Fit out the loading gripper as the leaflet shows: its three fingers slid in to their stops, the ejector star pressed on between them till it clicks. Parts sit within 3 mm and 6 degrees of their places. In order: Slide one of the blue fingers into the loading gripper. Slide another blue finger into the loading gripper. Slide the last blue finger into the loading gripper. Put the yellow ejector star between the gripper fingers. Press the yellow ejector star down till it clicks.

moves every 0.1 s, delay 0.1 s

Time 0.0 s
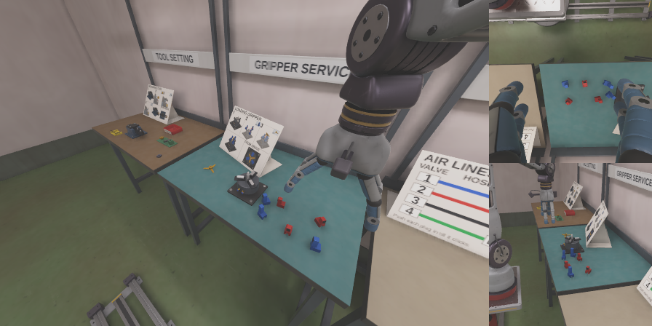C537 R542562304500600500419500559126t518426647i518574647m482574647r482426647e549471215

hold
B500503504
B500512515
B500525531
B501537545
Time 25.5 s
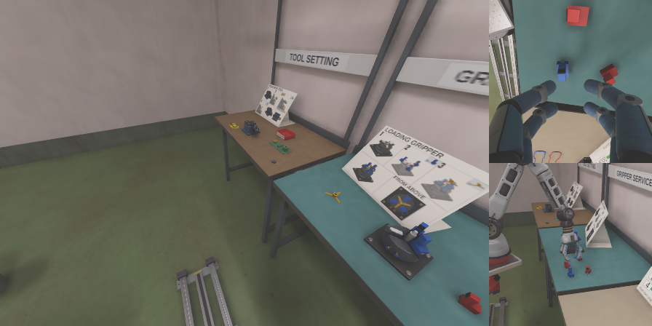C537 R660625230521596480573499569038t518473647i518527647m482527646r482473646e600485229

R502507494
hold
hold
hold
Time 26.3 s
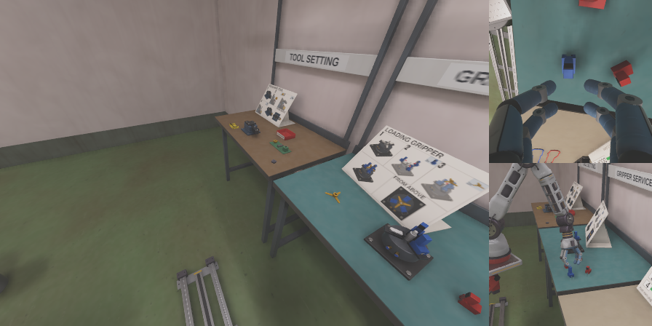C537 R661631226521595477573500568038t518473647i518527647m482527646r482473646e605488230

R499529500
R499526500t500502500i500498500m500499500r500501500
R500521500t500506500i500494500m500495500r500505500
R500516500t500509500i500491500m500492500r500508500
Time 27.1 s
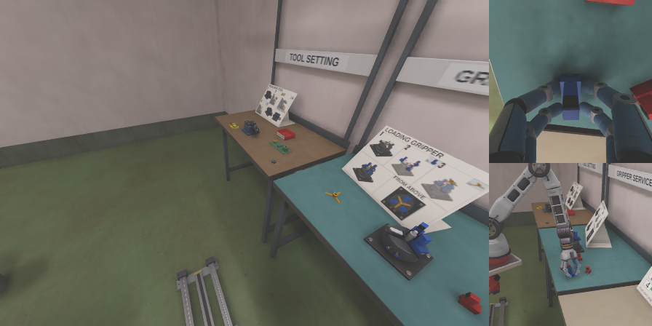C537 R660647226521595477575500566024t518481647i518521647m482518646r482482646e618499233

Rt500515493i500479491m500482492r500518492
Rt500519491i500472487m500477489r500523489
R500499500t500515494i500477491m500488495r500512495
R500492500t500507498i500487496m500503502r500497502
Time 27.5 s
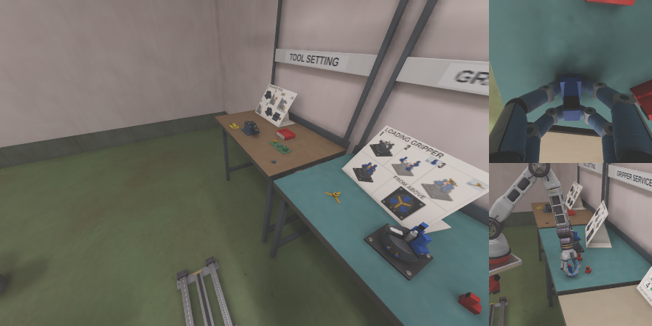C537 R660648226521595477575500566020t518483646i518519646m482506641r482494641e618499233

R500484501500501500500i500488496
R496477509502507500500t500507498
R491474520504513500500t500509497i500487496m500500499r500501500
R485475532506521499500t500511496i500483494m500496498r500504498
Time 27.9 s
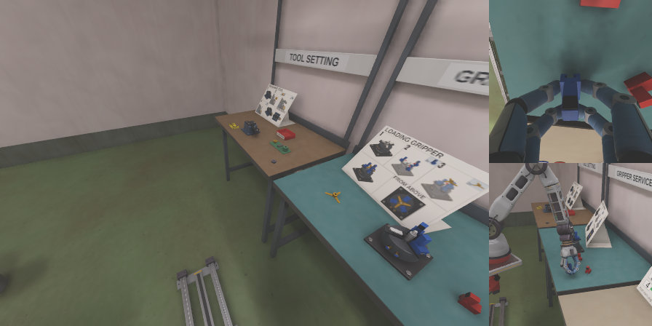C537 R660641228520595477578499563021t518482647i518519646m482508643r482492643e613495233

R481478541509528499500t500514495i500481493m500493497r500507497
R478480546510532499500t500515493i500478491m500491496r500509495
R477482548509534500500t500517492i500476489m500490495r500510494
R476486550509534501500t500519492i500473488m500488494r500512494
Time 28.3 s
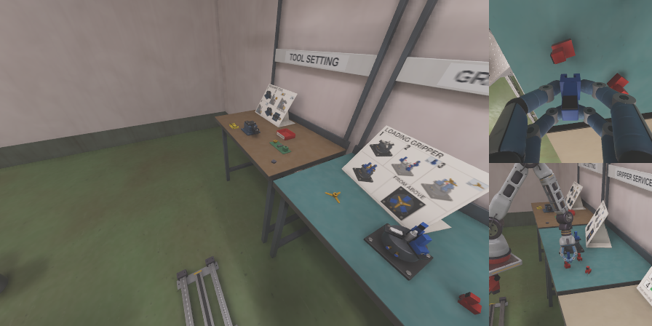C537 R652631244514597482596492528020t518482646i518519646m482506642r482494642e601488238

R477488550508535502500t500518492
R478489549507535502500
R478489549507535503500
R478490548507535503500
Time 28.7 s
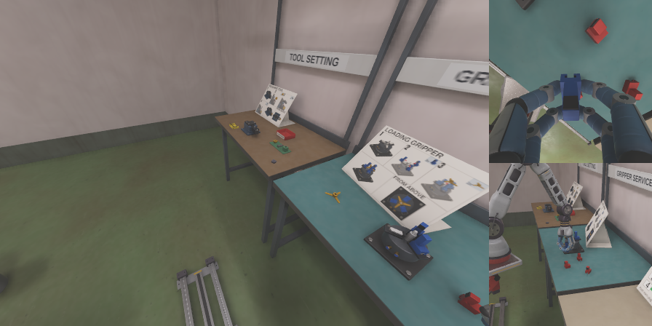C537 R640625269504599490595493470020t518483646i518519646m482505641r482494642e593486246

R479492548506536504500
R479493548504536505500
R480494548503535505500
R480494547503535506500
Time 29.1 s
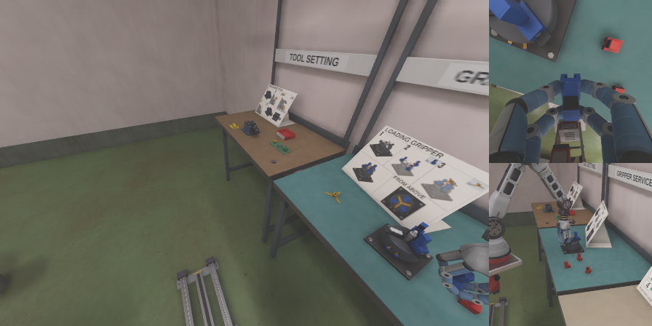C537 R632622288496600497571501430020t518483646i518519646m482505641r482494642e590486251

R481495546503535507500
R483497546502535507500
R484498545501535507500
R485499544500535508500
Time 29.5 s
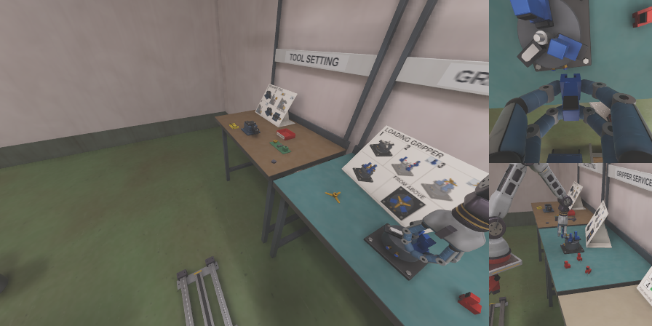C537 R623619308487599505526508404020t518483646i518519646m482505641r482494642e588489258

R486500542499534509500
R490502539499533510500
R494504535499531509500
R500508526498526508500
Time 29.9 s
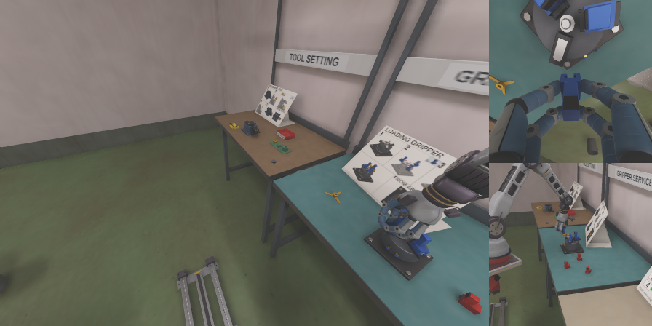C537 R617619327479597513474507404020t518483646i518519646m482505641r482494642e589493266

R506511516498520507500
R510511506499512504500
R509508499500506502500
R506505497
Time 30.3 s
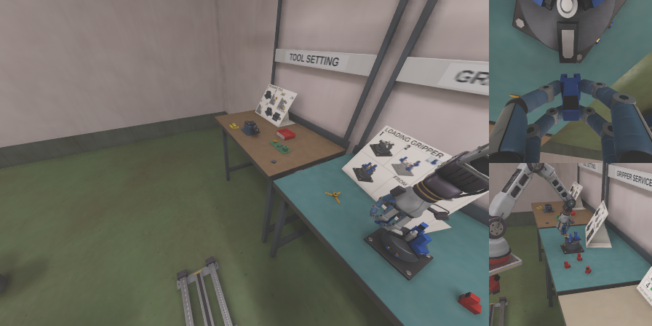C537 R619623335474595517446500416020t518483646i518519646m482505641r482494642e593499271

R503503498
hold
R501500500
hold
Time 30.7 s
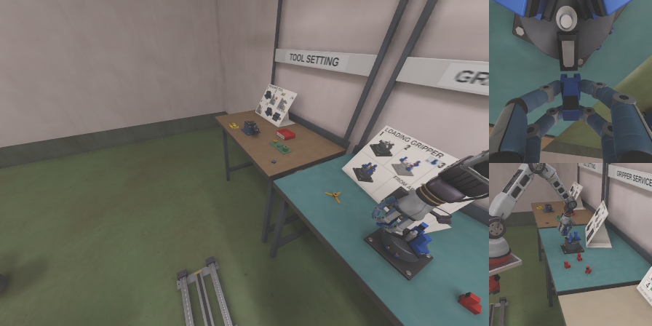C537 R620625334474595518444500417020t518483646i518519646m482505641r482494642e595500271

hold
R501505500500500499500
R502509500499501498500
R504508499
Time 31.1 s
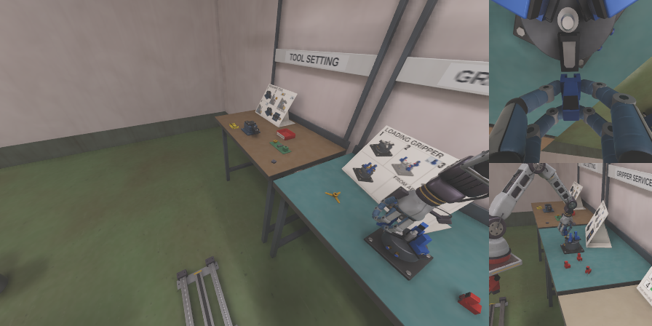C537 R621626334474595518444500417020t518483646i518519646m482505641r482494642e595500272

R505504497
R506502496
R507501495
R510501494
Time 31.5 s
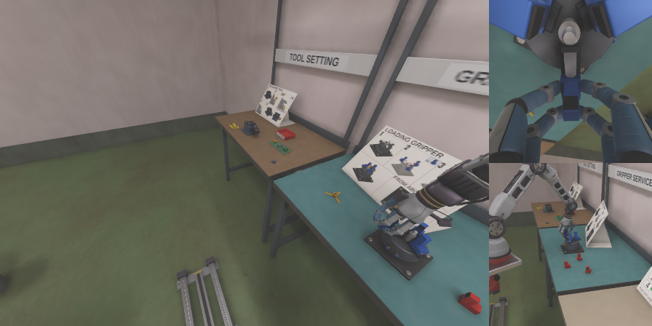C537 R623628334475595517443500418020t518483646i518519646m482505641r482494642e596501272

R511501492
R511500492
R511500493
R509501495
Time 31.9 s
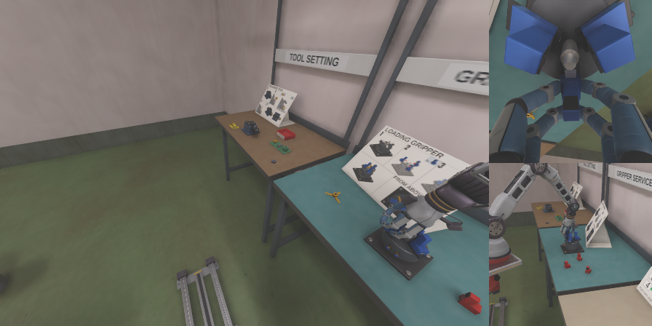C537 R628628330475595517443500418020t518483646i518519646m482505641r482494642e599502270

R506500496
hold
R502500499
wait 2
Rt501515495i500479492m500492497r500508497
Rt501499501i500494500m500509505r500491505
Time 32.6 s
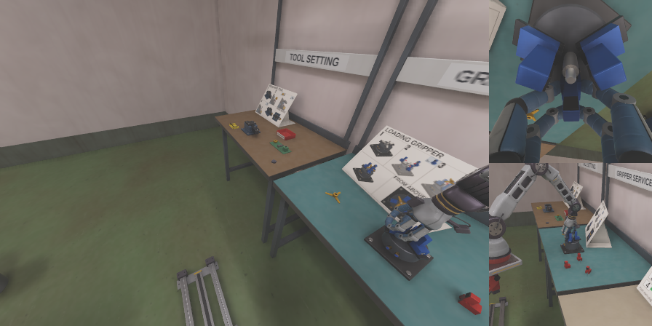C537 R630628329475595517443500418020t518483646i518519646m482505641r482494642e600502269

Rt500472506i500524506m500534510r500466510
Rt500454503i500539504m500553508r500448508
Rt500454499i500544500m500551501r500450501
Rt500470495i500532496m500534496r500465496
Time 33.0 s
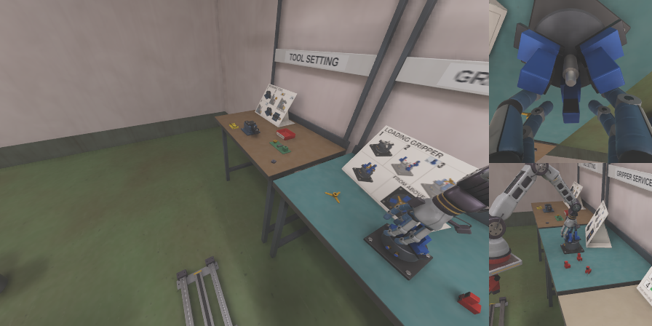C537 R630628328475595517443500418097t518440651i518553652m482553652r482447652e600502269

Rt500486496i500521495m500521495r500479495
Rt500495498
Rt500498499i500505498
Rr500498499
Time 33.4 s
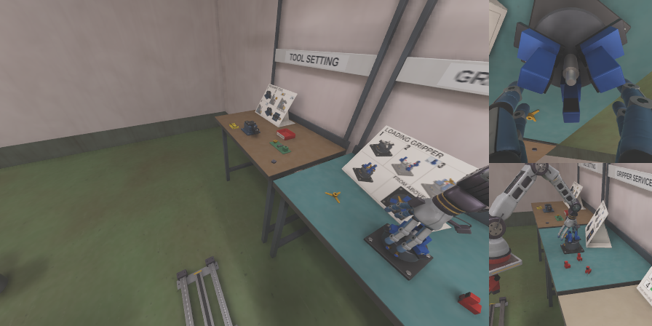C537 R630628328475595517443500418126t518427647i518573647m482573647r482427647e600502269

R500497500t500508500i500497500m500497500r500502500
R500488500t500512500i500494500m500494500r500506500
R500477500t500512500i500491500m500491500r500509500
R500466500t500508499i500490499m500490499r500510499
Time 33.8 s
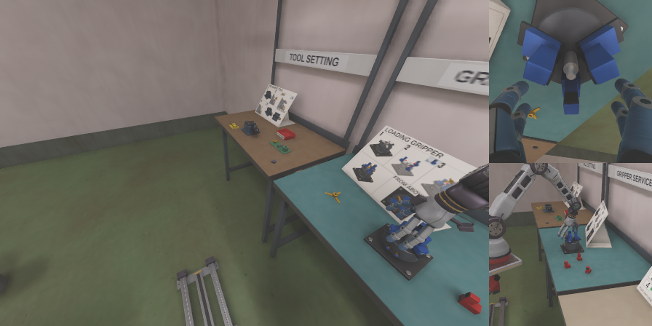C537 R630624328475595517443500418116t518436647i518569647m482568647r482431647e599501268

R499459504501495499500t500506499i500490499m500490499r500510499
R496458510502486496500t500504500i500490500m500490500r500510500
R492468517504476493500t500504500i500490500m500490500r500510500
R489486523505467491500t500505500i500489500m500489500r500511500
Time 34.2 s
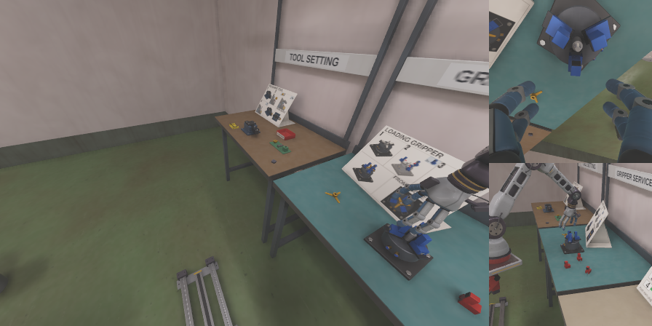C537 R628606332478596516461506408094t518444646i518554647m482554647r482446647e591493264

R489502526505463491500t500507500i500489498m500489498r500511498
R488511526504462491500t500507500i500489494m500489494r500511494
R488516526504462491500t500508501i500489490m500489490r500511490
R488520526504461491500t500508497i500489487m500489487r500510487
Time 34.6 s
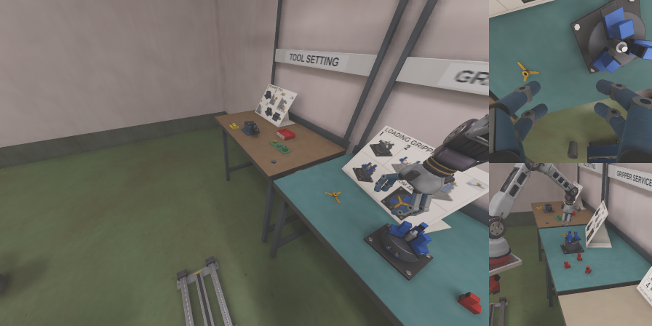C537 R624610344484598511518514403069t518453647i518539641m482539641r482461641e589497272

R488522525503461492500t500508493i500490490m500490490r500510490
R488524526502462492500t500508489i500490494m500490494r500510494
R489526526502462493500t500508488i500490498m500490498r500510498
R488528525501461493500t500509491i500495499m500494499r500506499
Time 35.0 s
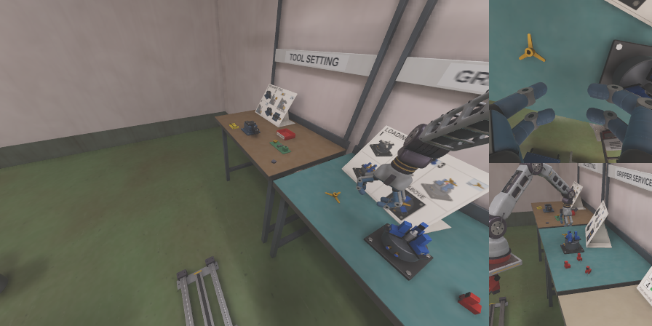C537 R619619354490599507565512425048t518463638i518528631m482527631r482472631e587503280

R488529525501461494500t500509495i500495500m500495500r500505500
R488530525500462495500t500508498i500495500m500495500r500505500
R490530522499466495500t500508499m500496500
R491528519499471496500
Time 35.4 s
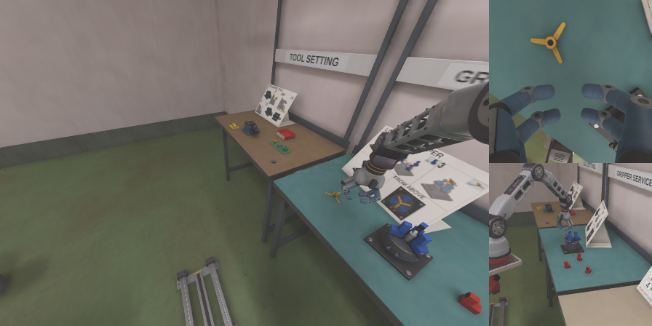C537 R615631364496600502596505474030t518475631i518521631m482520631r482479631e585513292

R494524515500478497500t500504500
R496520510500485498500t500503500
R497513505500492499500t500499500i500498499m500498499r500502499
R499506502500497499500t500502498i500493497m500493497r500507497
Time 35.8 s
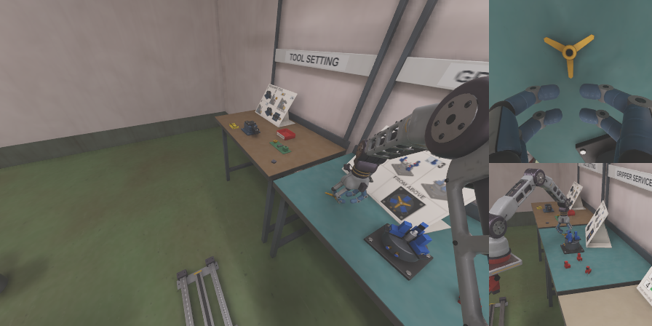C537 R612641370499600500600501503023t518480630i518519630m482519630r482481631e584523299

Rt500501500i500499500m500499500r500501500
R500500500i500502501m500502501r500498501
hold
R500503500
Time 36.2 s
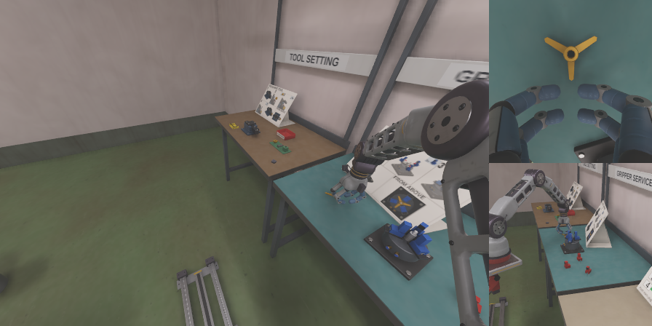C537 R612642370500600500600500505021t518481630i518517630m482517630r482482630e583524300

R500508501
R501514501500500501500
R501519501
R501519501
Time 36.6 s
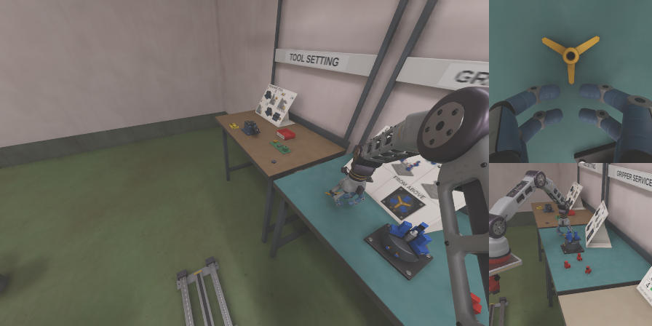C537 R612646371499600500600501504022t518481630i518519630m482518630r482481631e584526301

R500515501
R501511500t500504500i500497500m500497500r500503500
R500508500t500506500i500495500m500495500r500505500
R500506500r500505500
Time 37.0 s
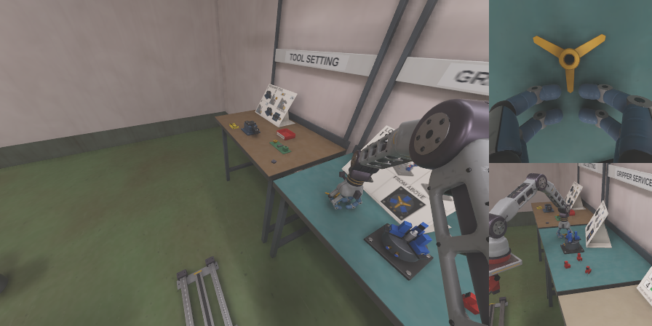C537 R613653371499600500600501505016t518484630i518516630m482516630r482484631e585531303

R500503500t500503500i500495500m500495500r500505500
Rt500503500i500496500m500496500r500505500
Ri500496500m500496500r500505500
Rt500503500i500496500m500496500r500505500
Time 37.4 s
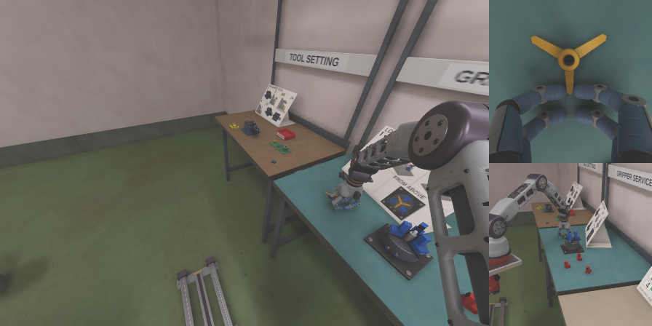C537 R613653371499600500600501505008t518488630i518512630m482512630r482488630e585531303

Rt500503500i500496500m500496500r500505500
Rt500504500i500496500m500496500r500505500
Rt500499500i500501500m500496500r500505500
Rt500499500i500499500m500498500r500501500
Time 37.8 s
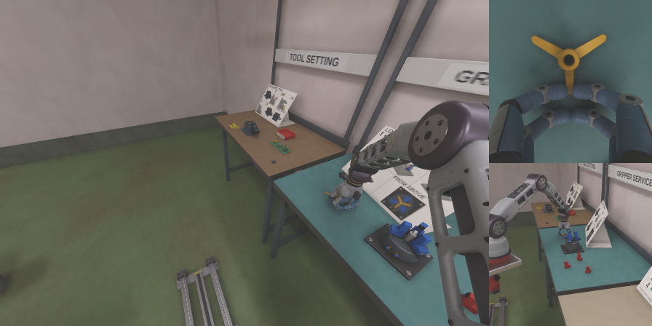C537 R613653371499600501600501505004t518490631i518510630m482508630r482494631e585531303

R500501499t500502498i500496498m500498498r500502498
R500496499t500504498i500494497m500496497r500504497
R500491499i500495498
R500488499500501500500i500495498m500496498r500504498
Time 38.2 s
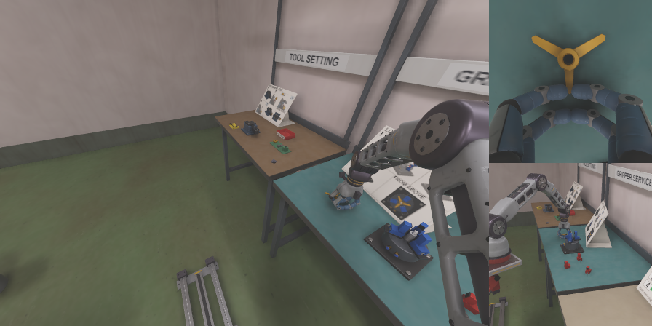C537 R613652371499600500600501505003t518490630i518509630m482507629r482494630e585531303

R501485495500503500500t500504498i500494497m500495498r500505497
R503480489500507500500t500505498i500492496m500494497r500506497
R506474481500512500500r500507496
R508468472500517500500t500506497i500491495m500493497
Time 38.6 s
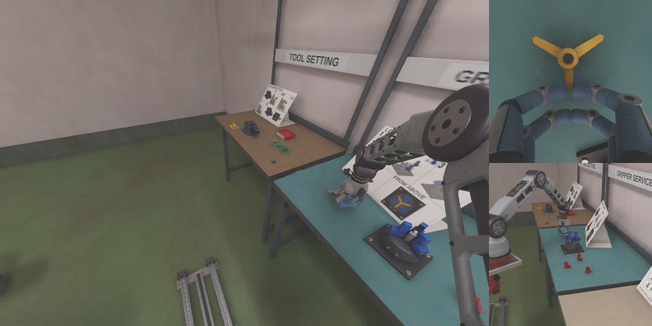C537 R613644367499600501600501497003t518490631i518509631m482506629r482495629e585525300

R510463464500521500500
R511460459499525500500
R512459455499528500500
R512460452500529500500
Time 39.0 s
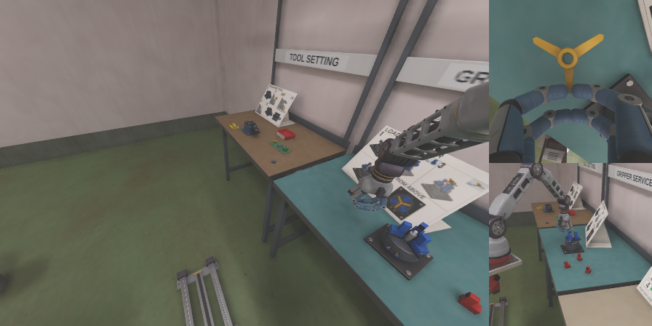C537 R618628351500600501593501464003t518490631i518509631m482506630r482494630e585509288

R513463450500530500500
R514466449499531500500
R514475450499530501500
R513489453499528501500
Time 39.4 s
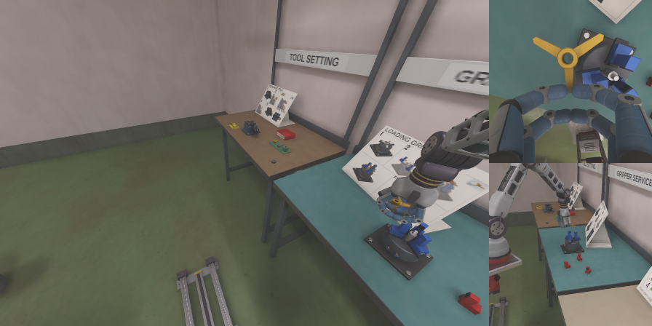C537 R623613329500600502567501426003t518490631i518509631m482506630r482494630e583493269

R510504463499523500500
R505517479499513500500
R502523492
R501520498500501499500
